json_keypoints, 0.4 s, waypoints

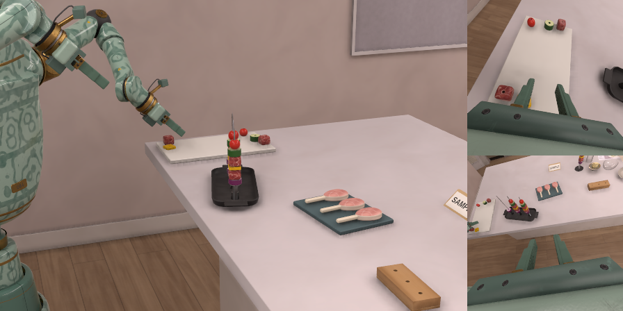R 525 -125 391, 48 52 -70, 74 -68 0, 34. L 350 518 84, 52 50 -70, 70 -72 1, 43. Base. Camera 1447 -1416 734, -40 86 -32, 91 42 -1
{"right": {"points": [466.7, -187.7, 475.5, 504.6, -106.9, 390.9, 544.4, -143.3, 391.1]}, "left": {"points": [288.2, 458.7, 168.0, 372.1, 496.0, 84.6, 328.5, 540.9, 84.3]}, "base": [0.0, 0.0, 0.000]}

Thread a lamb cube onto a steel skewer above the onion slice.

{"right": {"points": [466.9, -187.6, 475.5, 504.8, -106.8, 390.8, 544.6, -143.3, 391.1]}, "left": {"points": [224.6, 507.8, 146.4, 305.7, 549.5, 62.4, 259.7, 592.0, 62.4]}}
